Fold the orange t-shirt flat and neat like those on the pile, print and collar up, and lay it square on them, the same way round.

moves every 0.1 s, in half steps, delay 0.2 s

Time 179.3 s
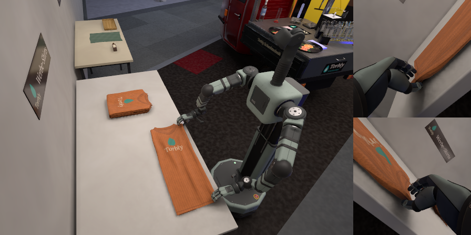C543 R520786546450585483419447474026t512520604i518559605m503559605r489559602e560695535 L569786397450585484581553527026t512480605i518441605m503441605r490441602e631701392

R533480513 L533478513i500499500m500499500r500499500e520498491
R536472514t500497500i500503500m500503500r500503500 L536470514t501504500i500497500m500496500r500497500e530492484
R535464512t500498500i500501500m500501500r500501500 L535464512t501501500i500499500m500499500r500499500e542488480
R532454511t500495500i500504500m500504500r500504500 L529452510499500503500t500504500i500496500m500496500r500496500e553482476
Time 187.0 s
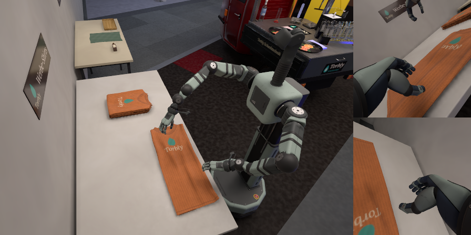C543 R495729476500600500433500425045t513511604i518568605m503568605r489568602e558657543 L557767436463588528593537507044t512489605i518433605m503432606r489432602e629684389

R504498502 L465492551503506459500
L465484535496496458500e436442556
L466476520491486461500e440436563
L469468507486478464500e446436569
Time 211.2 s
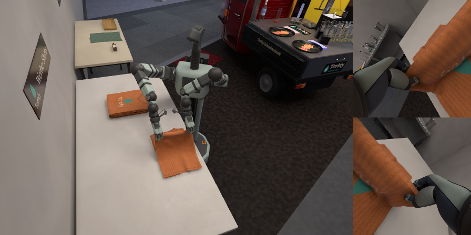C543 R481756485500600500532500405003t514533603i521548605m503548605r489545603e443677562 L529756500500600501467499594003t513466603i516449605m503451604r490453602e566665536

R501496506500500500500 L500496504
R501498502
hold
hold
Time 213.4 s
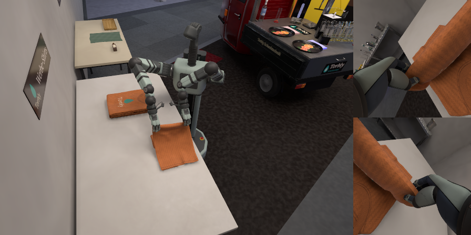C543 R475755504500600501533501405003t514533603i521548605m503548605r489545603e436675580 L523755520500600501467499594003t513466603i516450605m503451604r490453602e561663552

B459476500
B470482500
B482489500
hold
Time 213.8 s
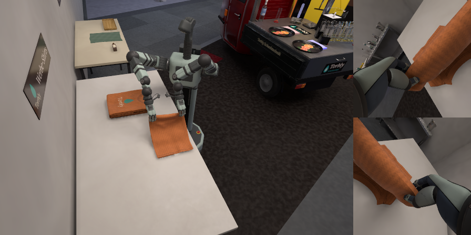C543 R467755526500600501533500405003t514533603i521548605m503548605r489545603e429676602 L515754542500600501467499594003t513466603i516450605m503451604r490453602e554663574

hold
R503500498
hold
hold
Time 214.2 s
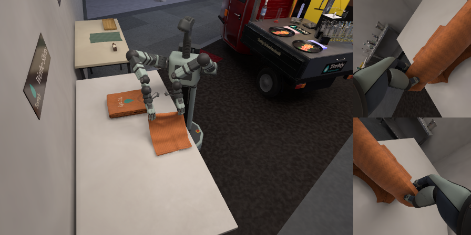C543 R467755528500600501533501405003t514533603i521548605m503548605r489545603e428676607 L515755544500600502467499594003t513466603i516450605m503451604r490453602e552663579

hold
hold
hold
hold
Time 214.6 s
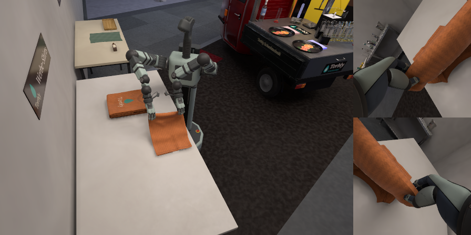C543 R466755529500600500532500405003t514533603i521548605m503548605r489545603e427676607 L514754544500600501467499594003t513466603i516450605m503451604r490453602e552663579

hold
hold
hold
R502492503 L502494503
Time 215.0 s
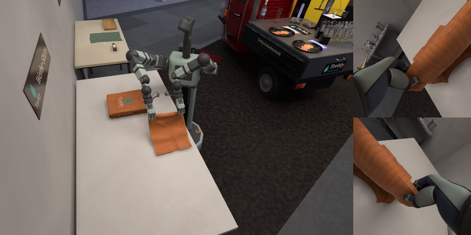C543 R466755529500600501533501405003t514533603i521548605m503548605r489545603e427676607 L515755544500600501467499594003t513466603i516450605m503451604r490453602e552663579

R503482501e502486496 L503482501e499486498
R503468501e501470495 L503468501e498470497
R504456502e501458495 L503456501e499458498
R502446503e502454499 L502448503e501454502
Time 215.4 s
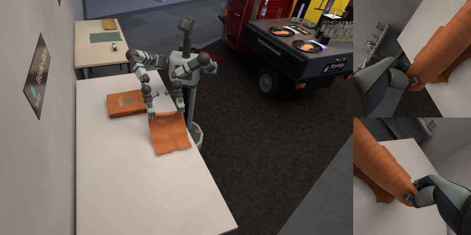C543 R466752529500600501533501405003t514533603i521548605m503548605r489545603e427674607 L514752544500600501467499594003t513466603i516450605m503451604r490453602e552662579

R501444502e503454501 L502444503e504454502
R501450502e502458499 L504450502e503458501
R504460502e502462496 L503460501e499462498
R503460501e502462496 L503460501e498462497
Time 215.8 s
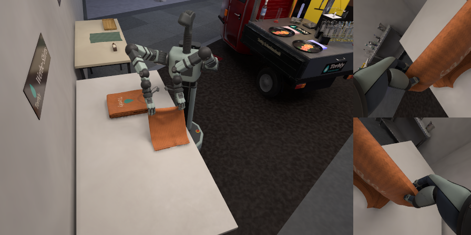C543 R466742529500600501533501405003t514533603i521548605m503548605r489545603e427665608 L514741544500600501467499594003t513466603i516449605m503451604r490453602e553652580

R503458501e502460496 L503458501e498462497
R502456503e501460497 L504458502e498460497
R502452503e501458497 L504454502e499458498
R504454502e502458496 L502454503e499458498
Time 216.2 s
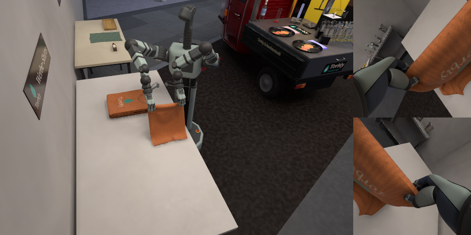C543 R466732529500600501533501405003t514533603i521548605m503548605r489545603e427654608 L515732544500600501467499594003t513466603i516449605m503451604r490453602e553641580

R503456501e502460496 L502456503e499460498
R503458501e502462496 L504460502e498462497
R503464501e501464495 L503466501e497466495
R504476502e500472493 L503476501e494474494
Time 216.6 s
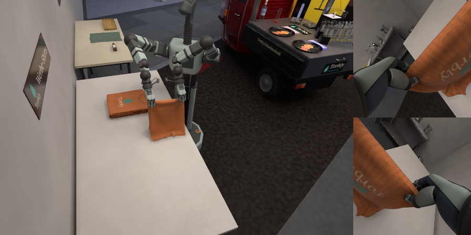C543 R466724529500600501533501405003t514533603i521548605m503548605r489545603e427647608 L514724544500600501467499594003t513466603i516449605m503451604r490453602e553634580

R502490503
hold
hold
hold
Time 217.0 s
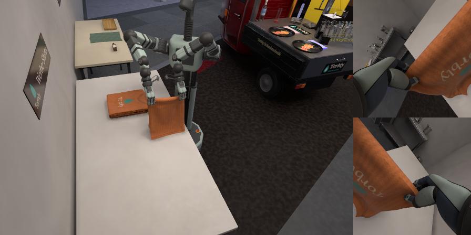C543 R466720529500600501533501405003t514533603i521548605m503548605r489545603e427641607 L515720544500600501467499594003t513466603i516449605m503451604r490453602e552628579

hold
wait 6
R504490502500502500500 L502492503498504501500
R504482502498506501500 L502484503497506502500
R504478502 L504480502
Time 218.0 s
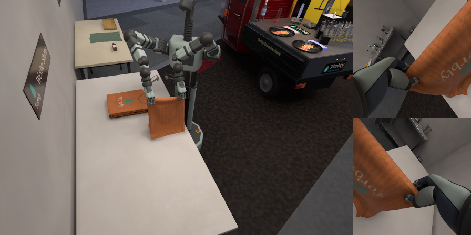C543 R466720529500600501532501405003t514533603i521548605m503548605r489545603e427641607 L514720544500600501467499595003t513466603i516449605m503451604r490453602e552628579

R504478502 L504480502e501486513
R502474503 L504476502e500482519
R501472502 L502472503e501480521
R501470502 L502470503
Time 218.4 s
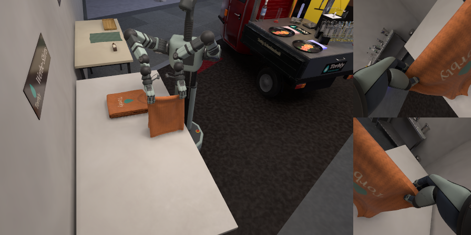C543 R467717529500600500530500405003t514533603i521548605m503548605r489545603e428639608 L515717544499600500470500595003t513466603i516449605m503451604r490453602e553626581

R504468502 L504468502
R504466502 L504468500500500500500
R504468502 L503468501
R503468501 L502468503
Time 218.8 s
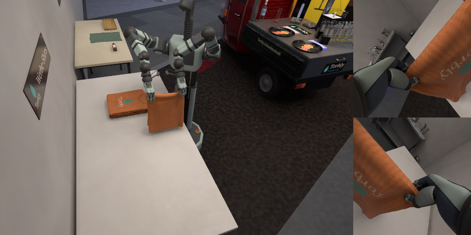C543 R466711529500600500530500405003t514533603i521548605m503548605r489545603e428636610 L514711544500600500470500595003t513466603i516449605m503451604r490453602e555621585

R502468503 L502470503
R502468503 L504470502
R503468505500502500500 L506470503500502500500
R507468508 L508468502
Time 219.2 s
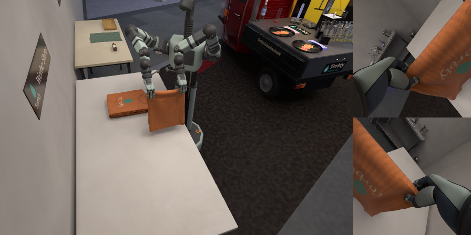C543 R466704529500600500530500405003t514533603i521548605m503548605r489545603e429633612 L514704544500600500470500595003t513466603i516449605m503451604r490453602e557618588

R509468511500504500500 L509468504500504500500
R509472515500506500500 L510472506500506500500
R510472517500506500500 L513474506500506500500
R511474519500508500500 L515474505500508500500
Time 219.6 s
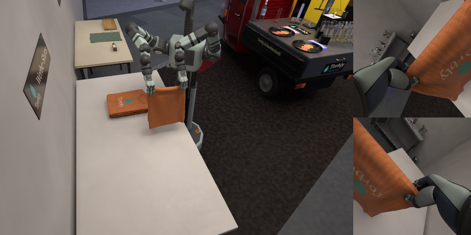C543 R467698530500600500528500404003t514533603i521548605m503548605r489545603e430630614 L515698544500600500472500596003t513466603i516449605m503451604r490453602e560616590

R510474522500508500500 L516474507500510500500
R511474523500510500500 L516474507500510500500
R513474525500510500500 L517474509500510500500
R515472526500512500500 L518474508500510500500
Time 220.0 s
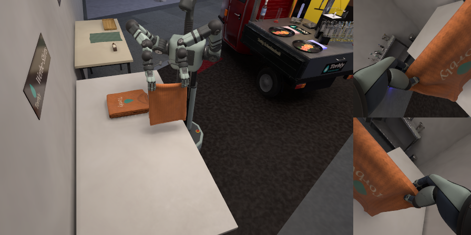C543 R468693534500600500523500403003t514533603i521548605m503548605r489545603e431627617 L518693545500600500478500597003t513465603i516449605m503451604r490453602e565613592

R516474528501512502500 L520474507500512500500e537498496
R517474529501512502500 L520474507500512500500e539500495
R517474529500512500500 L520476507500512500500t503475487
R516478530500512500500e505490513 L518480508500512500500
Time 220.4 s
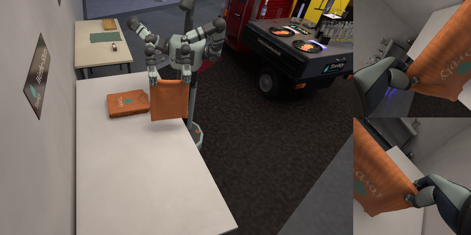C543 R471688539500600500515500401003t514533603i521548605m503548605r489545603e433623621 L521687546500600500485500599003t513465603i516449605m503451604r490453602e572611594

R517484532500512500500 L518486510500512500500i501519492
R517488532500514500500 L518488510500514500500
R517488532500514500500 L517488509500514500500
R518488531500514500500 L518488508500514500500t501474486i495518492
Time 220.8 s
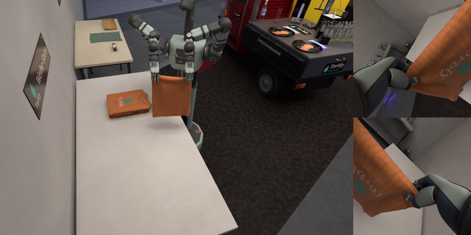C543 R474684545500600500506500400003t514533603i521548605m503548605r489545603e434620625 L525684547500600500494500600003t514465603i518449606m503451604r490453602e580610595

R520490530500512500500 L518490508500512500500m500507497
R517494529500512500500 L517492506500512500500
R515496529500512500500 L516496507500512500500
R515498529500512500500 L514498508500512500500
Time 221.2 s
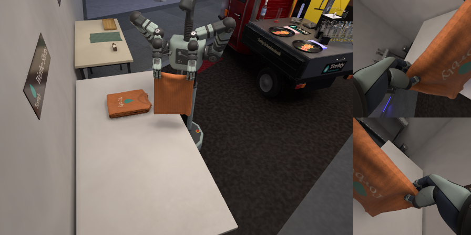C543 R478681551500600500496500400003t514533603i521548605m503548605r489545603e437617628 L528682549500600500504500600002t516466603i523451605m503451604r490452602e587610596

R516498528500510500500 L512498509500510500500
R514498524501510502500e510494497 L511498507501510502500e525508492
R513498522500510500500e506498494 L511498507501510502500m501507497e527512486
R511500519500508500500e505500492 L510500506500508500500e522510490
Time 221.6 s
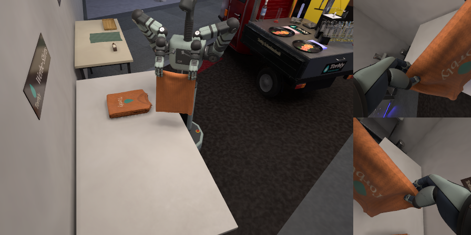C543 R481681556500600500487500401003t514533603i521548605m503548605r489545603e440614630 L531681550500600500512500599003t516466603i522450606m503451604r490452602e593611597

R510500517500506500500e506500494 L509500504500506500500
R510498517500506500500e506498494 L508498505498506501500
R506498515e506498499 L506498506498506501500
R504498511500504500500
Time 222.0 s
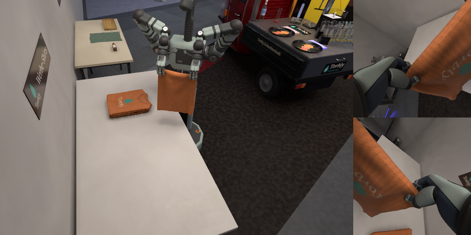C543 R483681560500600500481500402003t514533603i521548605m503548605r489545603e441614629 L533681551500600500518500598002t516466603i522450606m504452604r490453602e597613595

R504498507 L502498503
hold
hold
hold
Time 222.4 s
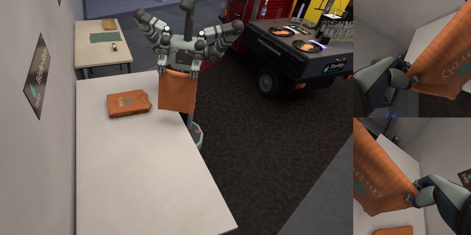C543 R484681562500600500478500402003t514533603i521548605m503548605r489545603e442613629 L534681551499600500521500598002t516466603i522450605m504452604r490453602e599613596

hold
L500498504
hold
L500498504
L500498504
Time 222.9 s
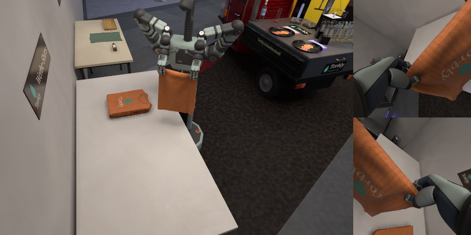C543 R484681562500600500479500402003t514533603i521548605m503548605r489545603e443613629 L534681551499600500521500598002t516466603i522450605m504452604r490453602e599613596

hold
hold
hold
hold
hold
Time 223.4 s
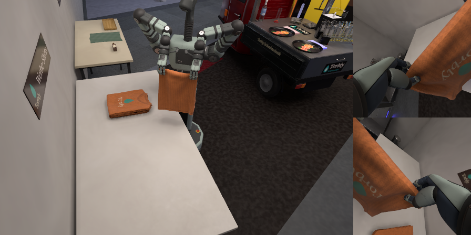C543 R484681562500600500479500402003t514533603i520548605m503548605r489545603e443613629 L534681551499600500521500598002t516466603i522450605m504452604r490453602e599613596

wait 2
B500500495
B501501487
B502501477
B502502467
B502502458
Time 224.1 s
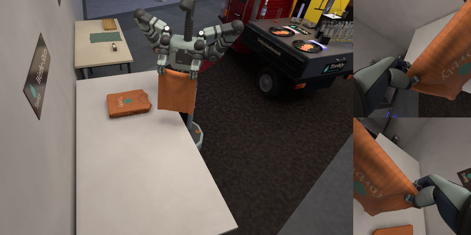C543 R482681563500600500476500403003t514533603i520548605m503548605r489545603e442613632 L531681551499600500523500597002t516466603i522450605m504452604r490453602e597613593

B503503450
B504503443
L500498504 B504503436
B505504430
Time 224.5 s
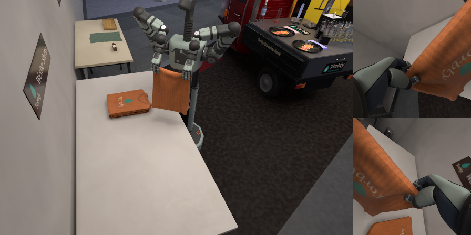C543 R473681567500600500466500406003t514533603i520548605m503548605r489545603e440613640 L520681550499600500534500594002t516466603i522450605m504452604r490453602e591613586

B505504425
B505504421
B505504419
B506504417
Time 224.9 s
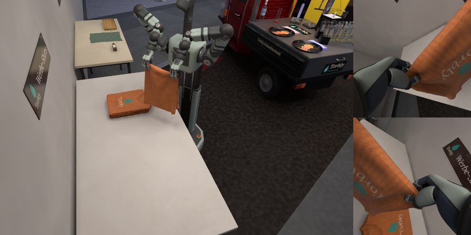C543 R454681580500600500445500416003t513533603i520548605m503548605r489545603e440613661 L497681553499600500555500584002t516466603i522450606m504451604r490453602e572613570

B506504417
B506504418
B505504419
B505504422
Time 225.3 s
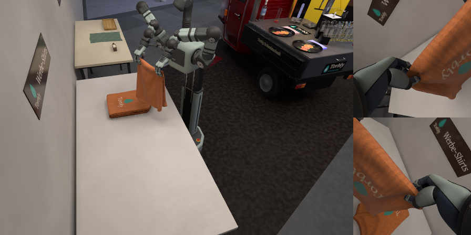C543 R441681596500600500429500430003t513533603i520548605m503548605r489545603e442613675 L476681560499600500571500570002t516466603i522450606m504451604r490453602e555613561

B505504426
B504504432
Rt504528486 B504503438
B504503445
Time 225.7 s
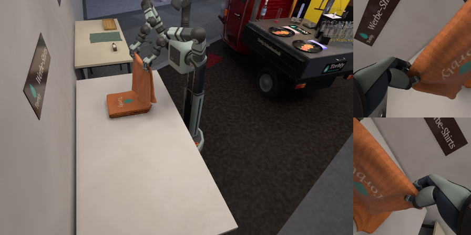C543 R430681616500600500414500448003t513533603i520548605m503548605r489545603e450613692 L456681573500600500585500552002t516466603i522450606m504451604r490453602e534613556

B503503452
Rm501490496 B502502460
Ri496483492r501496499 B502501470
B502501480
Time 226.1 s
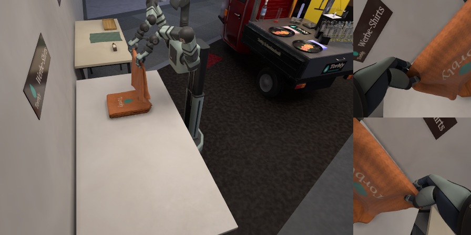C543 R425681631500600500407500464003t513533604i520548605m503548605r489545603e458613704 L444681585500600500593500537002t516466603i522450606m504451604r490453602e517613555

B501501489
Rr502492496
hold
Rm499490495
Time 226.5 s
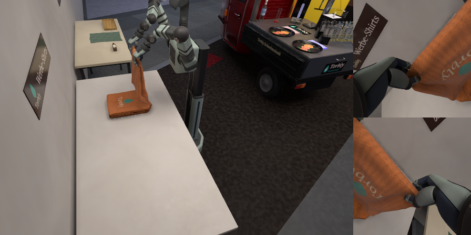C543 R424681638500600500405500470003t513533604i521547605m505548606r489546604e461613708 L439681590500600500595500531002t516466603i522450606m504451605r490453602e511613555

hold
Rr500494497
hold
hold
